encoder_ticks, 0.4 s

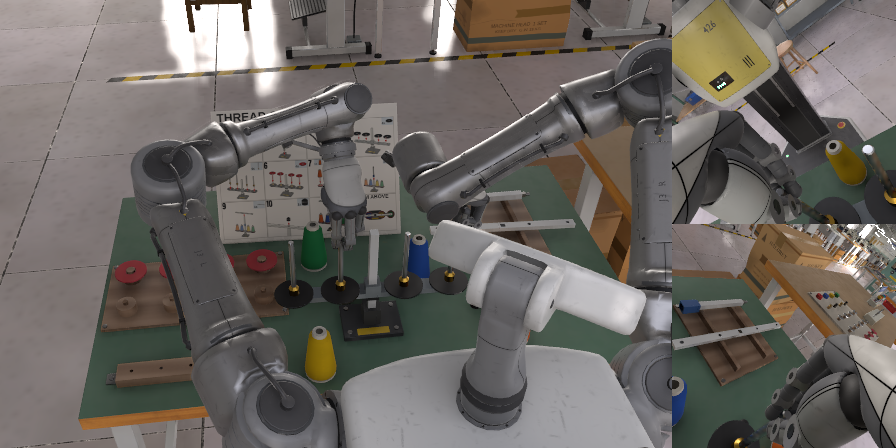R joints 125 44 -108 124 100 -89 158, 552 -111 225, 0 0 -100, 43 -90 0, 0, tips 17 44 134, 26 57 136, 6 57 135, -11 47 60. L joints 99 45 -78 87 141 -102 -105, 558 99 225, -1 -1 -100, 99 13 -1, 0, tips 17 -43 134, 25 -56 134, 7 -60 135, -11 -46 60. Torso joints 560. Base. Camera -358 210 1028, 76 -9 -64, -12 -99 -1
3470,2546,820,3460,3187,1030,3846,0,17,44,134,26,57,136,6,57,135,-11,47,60,3176,2555,1159,3042,3658,886,849,0,17,-43,134,25,-56,134,7,-60,135,-11,-46,60,560,0,0,2048

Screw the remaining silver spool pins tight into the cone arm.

3471,2545,820,3453,3198,1025,3846,12,15,34,134,26,68,136,7,66,135,-11,44,67,3191,2550,1143,3043,3657,888,847,1,17,-42,134,25,-57,134,7,-61,135,-11,-46,61,559,0,0,2048
